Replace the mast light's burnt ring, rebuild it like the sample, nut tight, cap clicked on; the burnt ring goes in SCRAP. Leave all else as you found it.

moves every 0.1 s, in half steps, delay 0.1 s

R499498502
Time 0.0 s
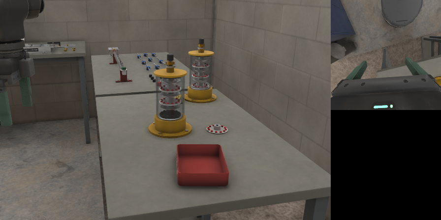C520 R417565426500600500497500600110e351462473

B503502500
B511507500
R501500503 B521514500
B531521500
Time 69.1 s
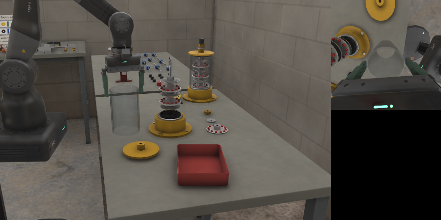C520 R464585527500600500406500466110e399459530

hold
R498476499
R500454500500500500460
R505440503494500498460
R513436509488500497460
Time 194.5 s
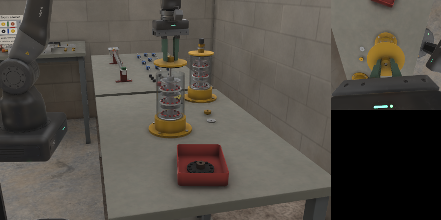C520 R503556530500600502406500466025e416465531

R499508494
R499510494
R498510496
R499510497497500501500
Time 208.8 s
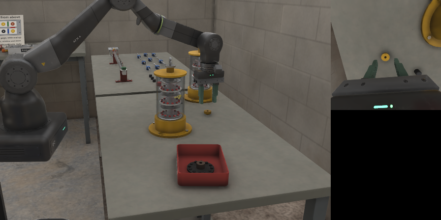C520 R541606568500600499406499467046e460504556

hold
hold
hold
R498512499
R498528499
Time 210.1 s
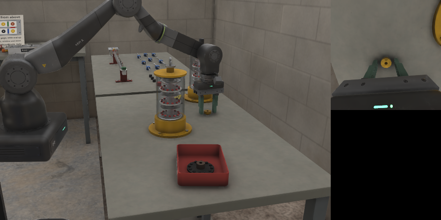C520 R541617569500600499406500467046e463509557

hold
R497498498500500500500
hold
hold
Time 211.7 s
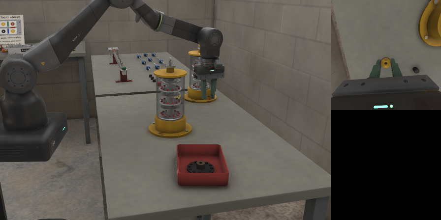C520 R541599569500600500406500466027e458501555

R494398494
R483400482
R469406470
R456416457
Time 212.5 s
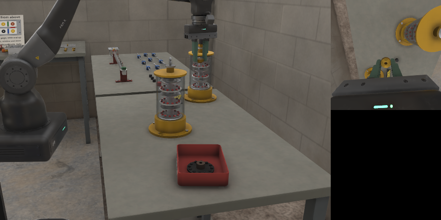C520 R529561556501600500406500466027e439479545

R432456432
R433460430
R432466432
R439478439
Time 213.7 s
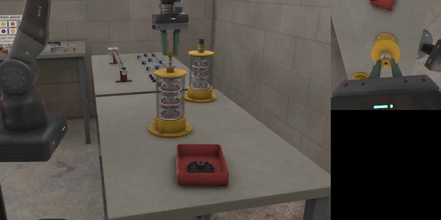C520 R503551530500600500406500466027e414464531

hold
R499500502
R499504502
R497508501
R497510498
R498510499
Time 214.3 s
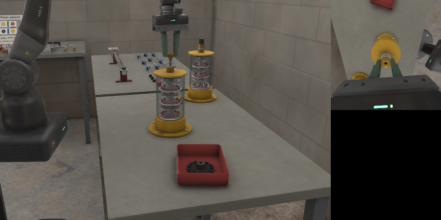C520 R503552530500600500406500466027e415464531

R498510499
R497510501
R497508501
R497508501
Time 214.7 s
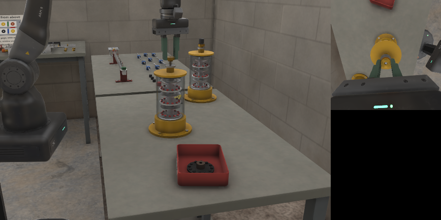C520 R503555530500600500406500466027e416465532

R498510499
R498510499
hold
R498500499
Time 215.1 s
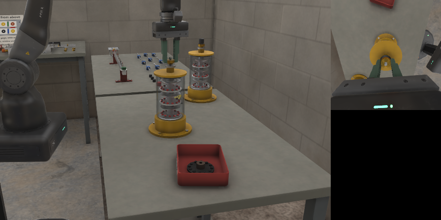C520 R503557530500600500406500466027e417465532

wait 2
R498500499500546500500
R498502499500592500500
R498502499500606500500
R498502499500608500500
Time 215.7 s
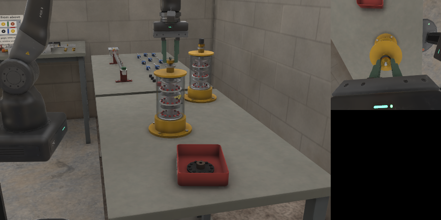C520 R503557530500600500400500500027e417465532

R498502499500610500500
R498500499500608500500
R497500501501608498500
R497500501501608498500
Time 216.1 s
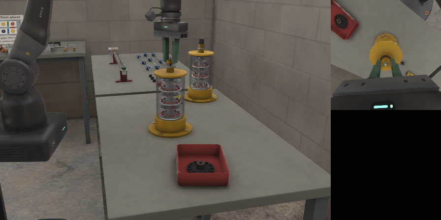C520 R503557530500600500432500573027e417465532

R496500499500608500500
R496502499500608500500
R497502501500610500500
R497502501500610500500
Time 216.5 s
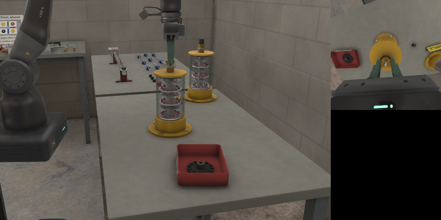C520 R503557530500600500508500600027e417465532

R497502501500608500500
R497502501500608500500
R497502501500608500500
R497502501500608500500
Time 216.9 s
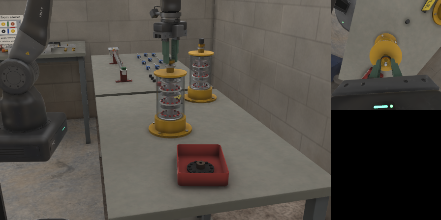C520 R503557530500600500579500562027e417465532

R497502501500608500500
R497500501500608500500
R497500501500608500500
R499500502500608500500
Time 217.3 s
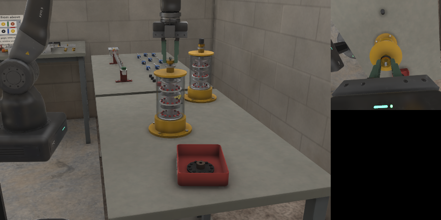C520 R503557530500600500599500484027e417465532

R499500502500608500500
R499502502500602500513
R499502502500564500500
hold
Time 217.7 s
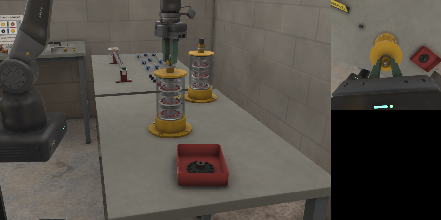C520 R503557530500600500557500418027e417465532

hold
R498498499500492500500
R498496499500456500500
R498498499500416500500
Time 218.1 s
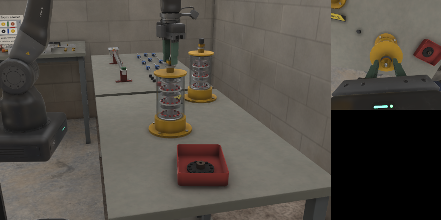C520 R503558530500600500549500413040e417465532

R497498501500398500500
R497498501500396500500
R497498501501396498500
R497498498501394498500
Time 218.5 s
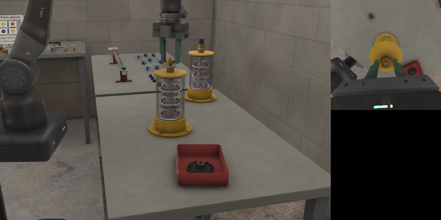C520 R503558530500600500595500467040e417465532

R497498498500394500500
R498498499500396500500
R499498502500396500500
R497498501500396500500
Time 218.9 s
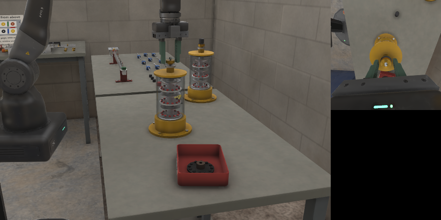C520 R503558530500600500593500536040e417465532

R498500499500396500500
R498500499500396500500
R498498499500394500500
R497498501500394500500
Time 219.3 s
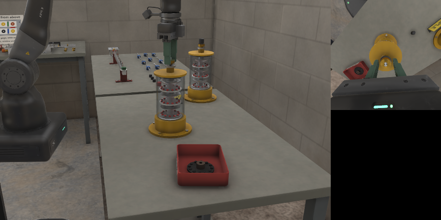C520 R503558530500600500539500592040e417465532

R497498501500396500500
R497498501500396500500
R498498499500396500500
R498498499500396500500
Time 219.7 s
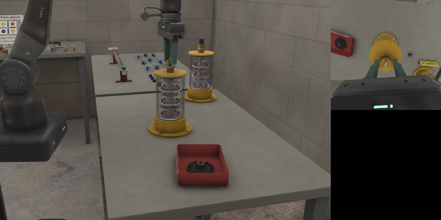C520 R503558530500600500452500588040e417465532

R497498498500396500500
R497498498501394498500
R498498499501394498500
R497498501498396499500
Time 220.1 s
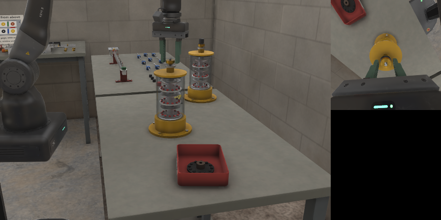C520 R503557530500600500404500527040e417465531

R497500501498396499500
R497500501500396500500
R498498499500396500500
R498498499500394500500
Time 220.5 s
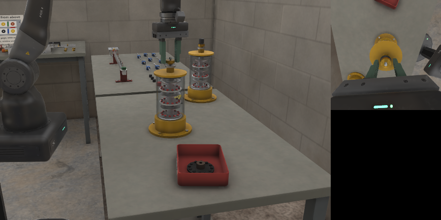C520 R503558530500600500414500450040e417465532

R498498499500394500500
R498498499500404500500
R498498499500440500500
hold
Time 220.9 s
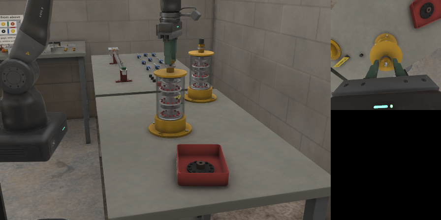C520 R503557530500600500474500403040e417465532

hold
R497498501501500498478
hold
hold
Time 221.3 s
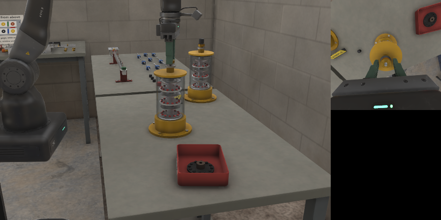C520 R503557530500600500483500401040e417465532

hold
hold
hold
hold
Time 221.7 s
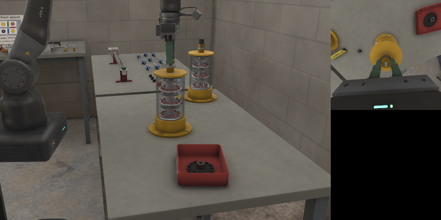C520 R503557530500600500483500401027e416465532

hold
R498500499500544500500
R498500499500590500500
R498500499500604500500
R497500501500604500500
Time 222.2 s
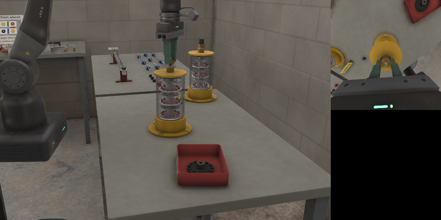C520 R503557530500600500443500418027e417465532

R497500501500604500500
R497500501500606500500
R497500501500606500500
R498500499500604500500
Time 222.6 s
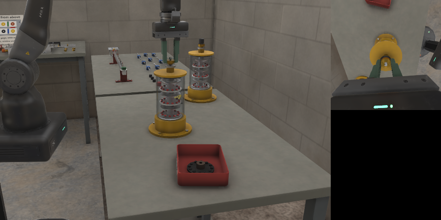C520 R503557530500600500401500484027e417465532

R498500499500604500500
R498500499500606500500
R498500499500606500500
R498500499501604498500
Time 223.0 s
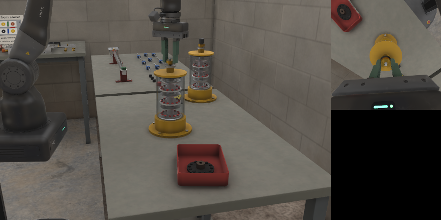C520 R503557530500600500419500559027e417465532

R498500499501604498500
R498500499500606500500
R498500499500606500500
R498500499500604500500
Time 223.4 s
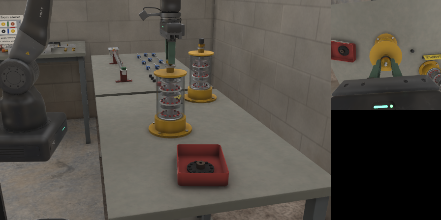C520 R503557530500600500487500599027e417465532

R498500499500604500500
R498500499500604500500
R498500499500606500500
R498500499500606500500
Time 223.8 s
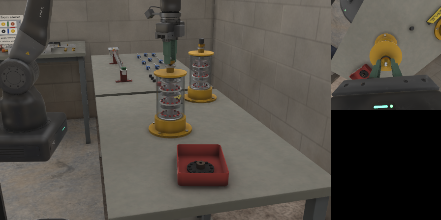C520 R503558530500600500561500579027e417465532

R498500499500604500500
R498500499500604500500
R498500499500606500500
R498500499500606500500
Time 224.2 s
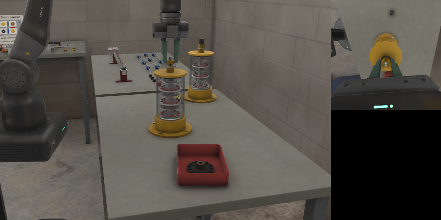C520 R503558530500600500599500511027e417465532

R498500499500604500500
R498500499500604500500
R498500499500606500500
R498500499500598500513
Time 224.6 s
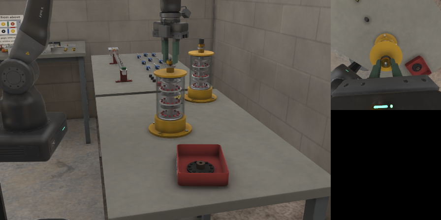C520 R503558530500600500577500436027e417465532

R498500499500560500500
hold
hold
R497498501500492500500
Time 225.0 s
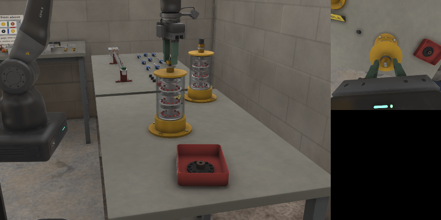C520 R503558530500600500549500413040e417465532

R497498501500456500500
R498498499500416500500
R498498499500398500500
R497498501500396500500
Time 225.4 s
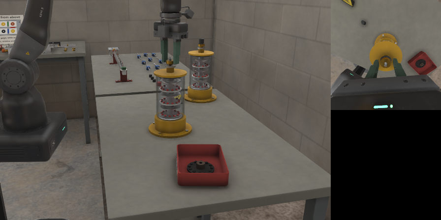C520 R503558530500600500581500441040e417465532

R497498501500396500500
R498498499500396500500
R498498499501396498500
R497500501500396500500
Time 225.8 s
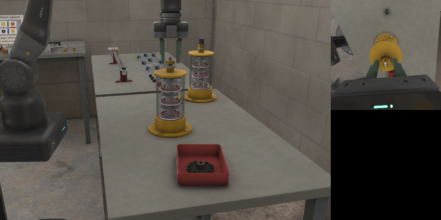C520 R503558530500600500599500516040e417465532

R496498499500394500500
R498498499500394500500
R498498499500396500500
R497500501500396500500
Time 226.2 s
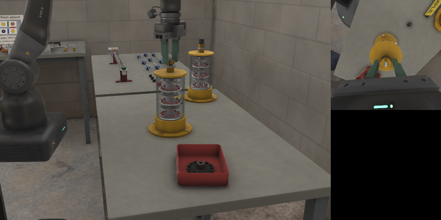C520 R503558530500600500557500582040e417465532

R497498501500396500500
R498498499500396500500
R498498499500396500500
R498500499500394500500
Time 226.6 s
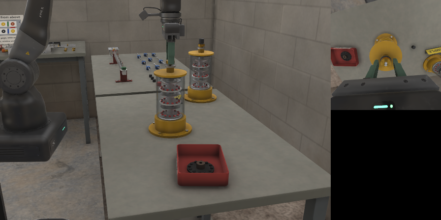C520 R503558530500600500481500598040e417465532

R497498501500394500500
R497498501500396500500
R497498501500396500500
R498500499500396500500
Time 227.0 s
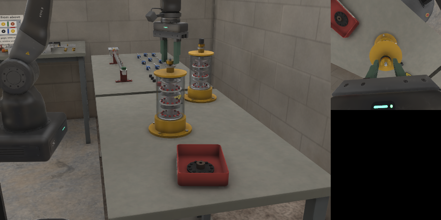C520 R503558530500600500416500554040e417465532

R498500499500396500500
R498498499500396500500
R497498501501394498500
R497498501501394498500
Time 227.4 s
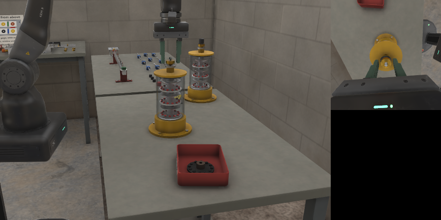C520 R503558530500600500402500478040e417465532

R497498498500396500500
R498498499500396500500
R498500499500396500500
R497498501500402500500
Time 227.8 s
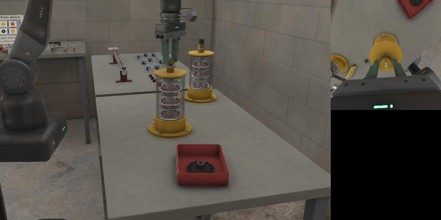C520 R503558530500600500448500414040e417465532

R497498501500440500500
R498498499501480498500
hold
R497498501500500500478
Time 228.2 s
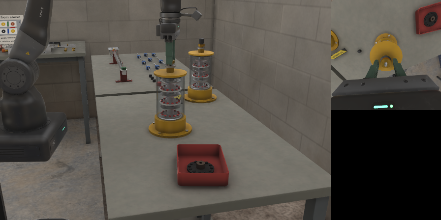C520 R503558530500600500483500402040e417465532

R497498501
hold
hold
hold
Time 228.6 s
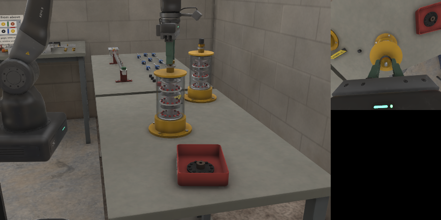C520 R503558530500600500483500401032e417465532

hold
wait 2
R498500499500544500500
R498500499500590500500
R498500499500604500500
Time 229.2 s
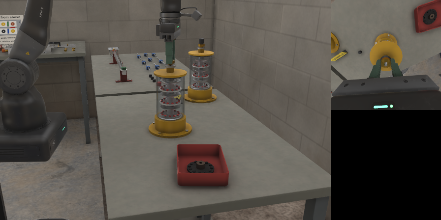C520 R503558530500600500470500405027e417465532

R498500499500604500500
R497500501500604500500
R497500501500604500500
R497500501500606500500
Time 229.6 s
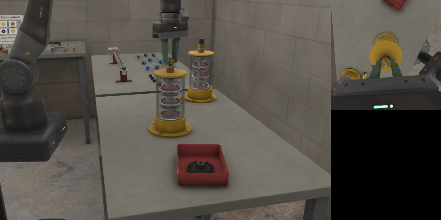C520 R503558530500600500411500455027e417465531

R498500499500606500500
R498500499500604500500
R498500499500604500500
R498500499500606500500
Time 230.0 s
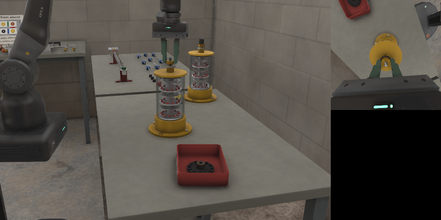C520 R503558530500600500406500533027e417465531

R498500499500606500500
R498500499500604500500
R498500499500604500500
R498500499500604500500
